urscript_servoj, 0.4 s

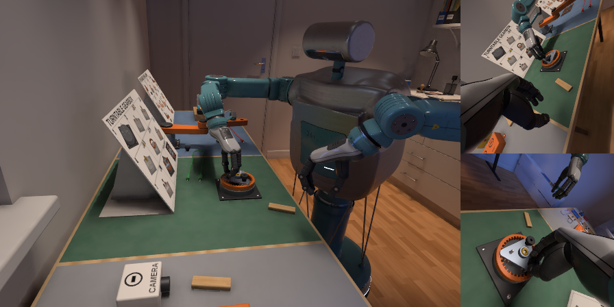R joints 108 33 -91 94 108 -56 -30, 551 -49 66, 0 -1 -100, 8 100 -1, 15, tips 14 32 124, 23 61 125, 6 63 125. L joints 138 71 -112 116 113 -56 -20, 502 250 133, 0 0 -100, -50 87 0, 29, tips 15 -25 124, 24 -69 125, 6 -68 125. Torso joints 131. Base. Camera 996 563 440, -54 -75 -38, -82 57 5
servoj([1.8910, 0.5824, -1.5937, 1.6420, 1.8856, -0.9807, -0.5309]) # right
rq_move(214) # right
set_thumb([0.014, 0.032, 0.124]) # right
set_index([0.023, 0.061, 0.125]) # right
set_middle([0.006, 0.063, 0.125]) # right
servoj([2.4007, 1.2439, -1.9596, 2.0280, 1.9705, -0.9828, -0.3533]) # left
rq_move(179) # left
set_thumb([0.015, -0.025, 0.124]) # left
set_index([0.024, -0.069, 0.125]) # left
set_middle([0.006, -0.068, 0.125]) # left
set_torso([0.131])
set_base([0.000, 0.000, 0.0000])

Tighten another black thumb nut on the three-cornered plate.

servoj([1.9973, 0.6278, -1.7291, 1.8443, 1.5178, -0.8256, 0.1972]) # right
rq_move(254) # right
set_thumb([0.019, 0.055, 0.116]) # right
set_index([0.022, 0.050, 0.122]) # right
set_middle([0.006, 0.051, 0.120]) # right
servoj([2.3998, 1.2427, -1.9599, 2.0263, 1.9708, -0.9823, -0.3541]) # left
set_index([0.024, -0.068, 0.125]) # left
